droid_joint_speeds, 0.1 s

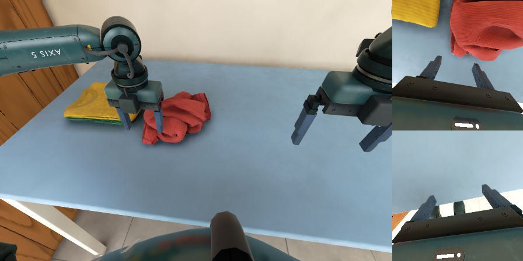R joints 110 54 -90 121 -71 98 -112, 365 -200 928, 0 0 -100, 0 -100 0, 110. L joints 101 47 -96 110 -83 90 -117, 430 190 852, 0 1 -100, 1 -100 -1, 73. Torso joints 245. Base. Head 8 45. Camera 110 11 1176, 70 10 -71, 14 -99 0

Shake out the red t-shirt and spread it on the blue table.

[0.00, 0.00, 0.00, 0.00, 0.00, 0.00, 0.00, 0.00, -0.19, -0.01, -0.08, -0.05, -0.19, -0.16, -0.03, 0.34, 0.000, 0.000, 0.000, 0.00, 0.00, 0.00]
